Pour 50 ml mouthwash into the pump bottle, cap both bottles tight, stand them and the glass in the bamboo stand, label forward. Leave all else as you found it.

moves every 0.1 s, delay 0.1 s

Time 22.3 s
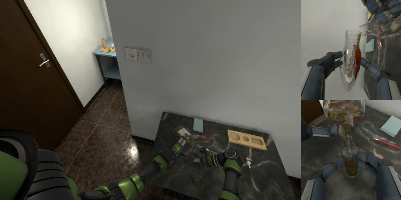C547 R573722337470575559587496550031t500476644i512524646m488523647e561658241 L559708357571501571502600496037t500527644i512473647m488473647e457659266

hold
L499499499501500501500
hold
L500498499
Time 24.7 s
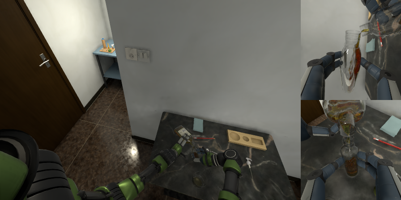C547 R573722337470575559587496550031t500476644i512524646m488523646e561658241 L559708357571501571501600498037t500527644i512473647m488473647e457659266

hold
L499499499501500501500
hold
hold
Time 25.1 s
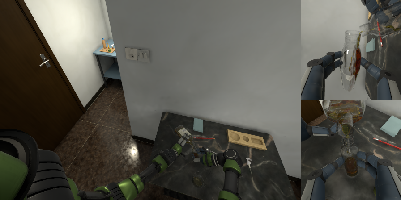C547 R573722337470575559587496550031t500475644i512523646m488522646e561658241 L559708357571501571501600498037t500527644i512473647m488473647e457659266

hold
hold
L499498499
hold
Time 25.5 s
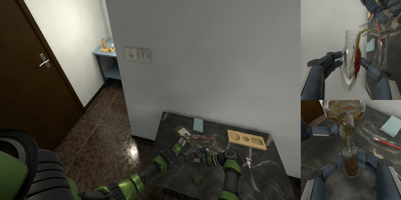C547 R573722337470575559587496550031t500475644i512523646m488522646e561658241 L559708357571501571500600499036t500527644i512473647m488473647e457659266

hold
hold
hold
L500499500501500500500
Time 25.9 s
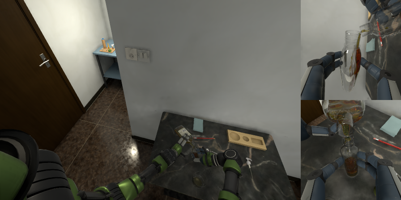C547 R573722337470575559587496550031t500475644i512523646m488522646e561658241 L559708357571501571500600499037t500527644i512473647m488473647e457659266

hold
hold
L499499499
hold
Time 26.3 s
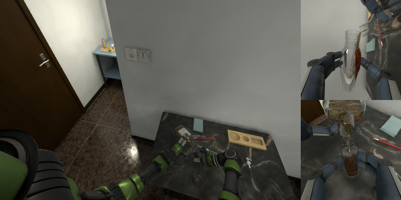C547 R573722337470575559587496550031t500475644i512523646m488522646e561658241 L559708357571500571500600499037t500527644i512473647m488473647e457659266

hold
hold
hold
L499498499501500501500
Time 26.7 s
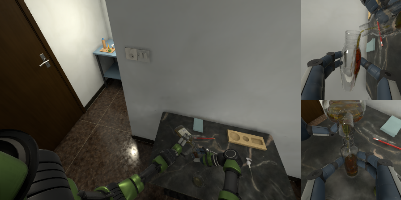C547 R573722337470575559587496550031t500475644i512523646m488522646e561658241 L559708357571500571500600499037t500527644i512473647m488473647e457659266

hold
hold
hold
hold
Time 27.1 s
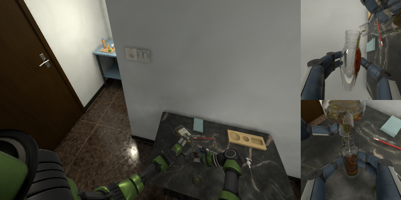C547 R573722337470575559587496550031t500475644i512523646m488522646e561658241 L559707357571500571499600500037t500527644i512473647m488473647e457659266

hold
hold
hold
hold
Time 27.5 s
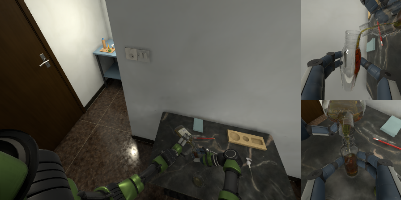C547 R573722337470575559587496550031t500475644i512523646m488522646e561658241 L559707357571500571499600500037t500527644i512473647m488473647e457659266

hold
hold
hold
hold
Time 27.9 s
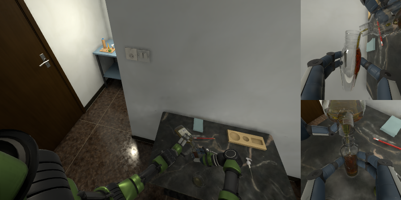C547 R573722337470575559587496550031t500475644i512523646m488522646e561658241 L559707357571500571499600500037t500527644i512473647m488473647e457659266

hold
hold
hold
hold
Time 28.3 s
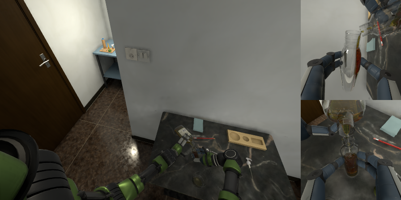C547 R573722337470575559587496550031t500475644i512523646m488522646e561658241 L559707357571500571499600500037t500527644i512473647m488473647e457659266

hold
hold
hold
hold
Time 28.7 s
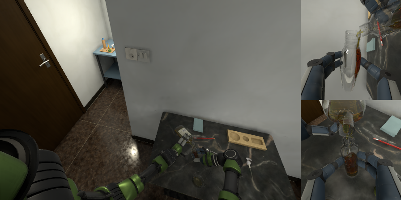C547 R573722337470575559587496550031t500475644i512523646m488522646e561658241 L559707357571500571499600500037t500527644i512473647m488473647e457659266

Rt500533484i500473489m500474489
hold
hold
hold
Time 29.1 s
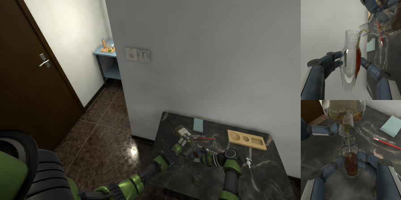C547 R573722337470575559587496550031t500476644i512524646m488523646e561658241 L559707357571500571499600500036t500527644i512473647m488473647e457659266

hold
hold
hold
hold
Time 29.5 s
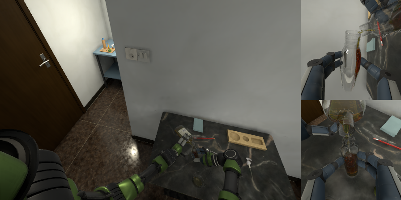C547 R573722337470575559587496550031t500476644i512524646m488523646e561658241 L559707357571500571499600500036t500527644i512473647m488473647e457659266

hold
hold
hold
hold
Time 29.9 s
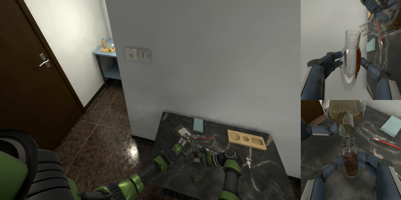C547 R573722337470575559587496550031t500476644i512524646m488523646e561658241 L559707357571500571499600500036t500527644i512473647m488473647e457659266

hold
hold
hold
hold
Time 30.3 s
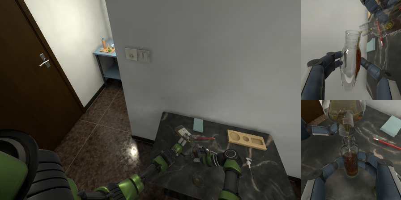C547 R573722337470575559587496550031t500476644i512524646m488523646e561658241 L559707357571500571499600500036t500527644i512473647m488473647e457659266

L499500500498500498500
L499502500496500497500
L499505500492500494500
L499507499488500493500
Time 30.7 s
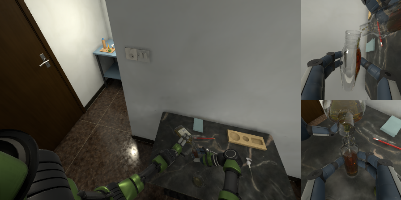C547 R573722337470575559587496550031t500476644i512524646m488523646e561658241 L559708358571501571502600497036t500527644i512473647m488473647e457659266

L499507499486500491500
L499506499486500491500
L499505500487500492500
L498503500489500493500
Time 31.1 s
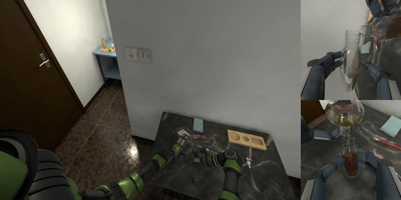C547 R573722337470575559587496550031t500476644i512524646m488523646e561658241 L559711357571505571510598483036t500527644i512473647m488473647e457659267

hold
L499500500
hold
hold
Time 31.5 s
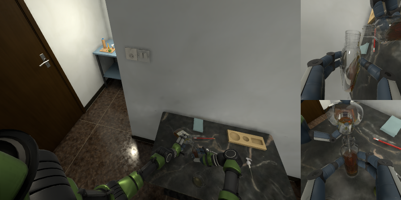C547 R573722337470575559587496550031t500476644i512524646m488523646e561658241 L558712358571508570516595473036t500527644i512473647m488473647e458659268

hold
hold
hold
hold
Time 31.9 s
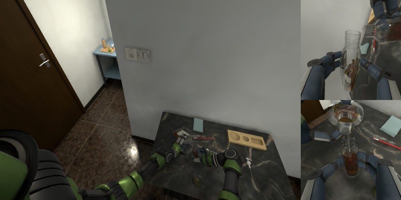C547 R573722337470575559587496550031t500476644i512524646m488523646e561658241 L558712358571508570516595473036t500527644i512473647m488473647e458659268

hold
hold
hold
hold
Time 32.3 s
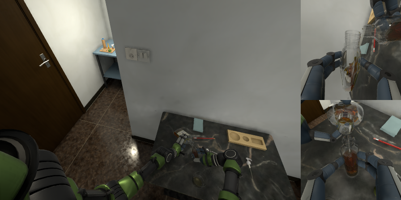C547 R573722337470575559587496550031t500476644i512524646m488523646e561658241 L558712358571508570516595473037t500527644i512473647m488473647e458659268

hold
hold
hold
hold
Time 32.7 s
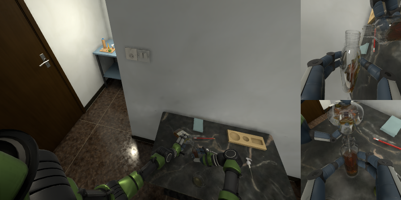C547 R573722337470575559587496550031t500476644i512524646m488523646e561658241 L558712358571508570516595473036t500527644i512473647m488473647e458659268

hold
hold
hold
hold
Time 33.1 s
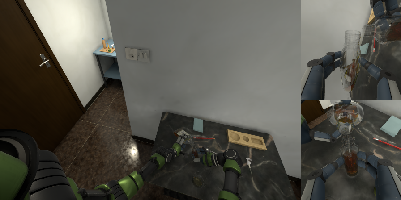C547 R573722337470575559587496550031t500476644i512524646m488523646e561658241 L558712358571508570516595473037t500527644i512473647m488473647e458659268

hold
hold
hold
hold
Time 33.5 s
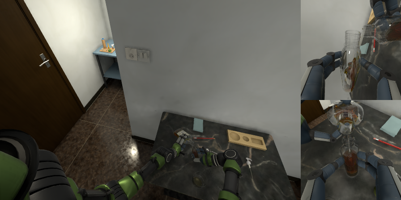C547 R573722337470575559587496550031t500476644i512524646m488523646e561658241 L558712358571508570516595473037t500527644i512473647m488473647e458659268

hold
hold
hold
hold
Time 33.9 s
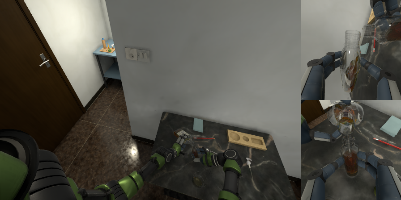C547 R573722337470575559587496550031t500476644i512524646m488523646e561658241 L558712358571508570516595473037t500527644i512473647m488473647e458659268

hold
hold
hold
hold
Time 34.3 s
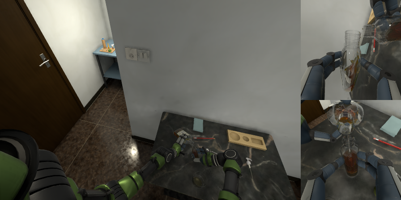C547 R573722337470575559587496550031t500476644i512524646m488523646e561658241 L558712358571508570516595473037t500527644i512473647m488473647e458659268

hold
hold
hold
hold
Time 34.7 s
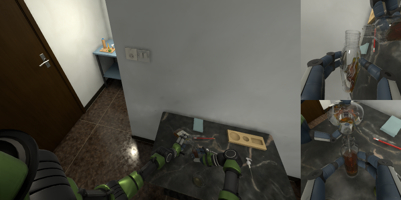C547 R573722337470575559587496550031t500476644i512524646m488523646e561658241 L558712358571508570516595473036t500527644i512473647m488473647e458659268

hold
hold
hold
hold
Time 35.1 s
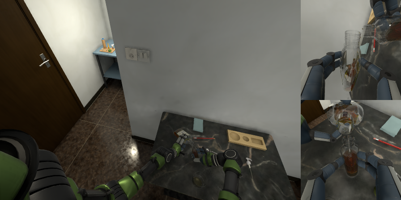C547 R573722337470575559587496550031t500476644i512524646m488523646e561658241 L558712358571508570516595473036t500527644i512473647m488473647e458659268

hold
hold
hold
hold
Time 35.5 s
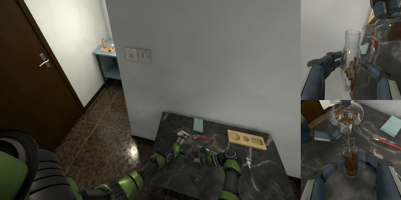C547 R573722337470575559587496550031t500476644i512524646m488523646e561658241 L558712358571508570516595473036t500527644i512473647m488473647e458659268

hold
hold
L498499501497500498500
L497499502493500495500
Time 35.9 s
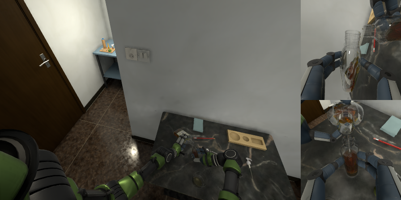C547 R573722337470575559587496550031t500476644i512524646m488523646e561658241 L558712358571508570516595473036t500527644i512473647m488473647e458659268

L495500505486500491500
R499498499501500500500 L493501507480500487500
R496496496504500502500 L493501509476500484500
R491493491507501504500 L493500510474500483500
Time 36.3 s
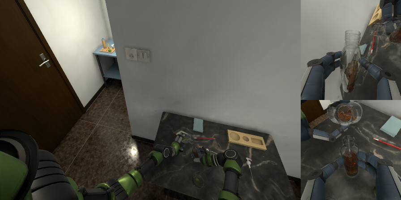C547 R573721337470575559587496550031t500476644i512524646m488523646e561658241 L557713360572513568527586456036t500527644i512473647m488473647e458658270

R483486483514502508500 L493499509474500483500
R475480476519504511500 L492499509474501483500
R470476471524505513500 L492498508474500483500
R469475471524505513500 L490497506475498482500
